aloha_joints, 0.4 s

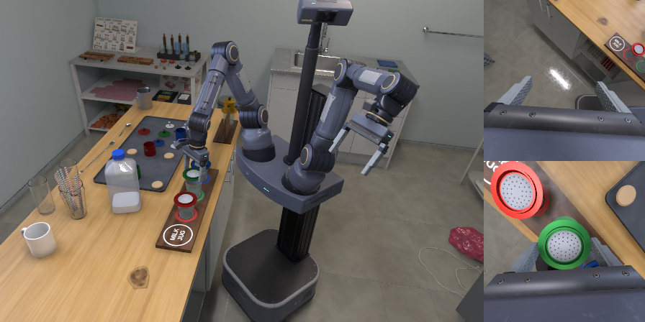R joints -24 28 -5 109 -26 45 31, 442 -104 136, 14 2 -99, 10 -99 0, 89. L joints 58 -22 3 81 19 88 -61, 274 458 470, 56 -4 -83, -8 -100 0, 110. Torso joints 577. Base. Camera 1010 888 992, -52 -63 -57, -80 60 6
[1.010, -0.386, 0.051, 1.417, 0.340, 1.529, -1.058, 1.00, -0.416, 0.490, -0.092, 1.901, -0.456, 0.779, 0.540, 0.81, 0.577, 0.000, 0.000, 0.000]

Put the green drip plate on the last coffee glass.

[1.010, -0.386, 0.051, 1.417, 0.340, 1.529, -1.058, 1.00, -0.410, 0.530, -0.105, 1.919, -0.473, 0.719, 0.556, 0.78, 0.577, 0.000, 0.000, 0.000]
